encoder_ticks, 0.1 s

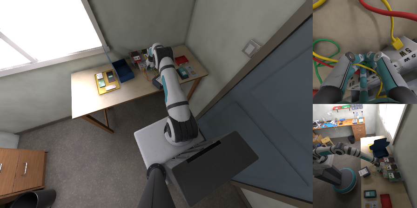R joints 13 69 58 1 37 -1, 803 -173 877, 27 -6 -96, 94 -21 28, 14, tips 0 -11 146, 10 -6 145, 11 5 145, -16 14 144, -11 -4 145. Torso joints 769. Base. Camera 1 158 1696, 41 -21 -89, -44 -90 0
2199,2828,2707,2056,2473,2037,14,0,-11,146,10,-6,145,11,5,145,-16,14,144,-11,-4,145,769,0,0,2048

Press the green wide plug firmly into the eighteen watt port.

2199,2825,2711,2048,2479,2042,0,0,-6,143,3,-1,141,1,2,140,-9,12,142,-4,-2,141,769,0,0,2048
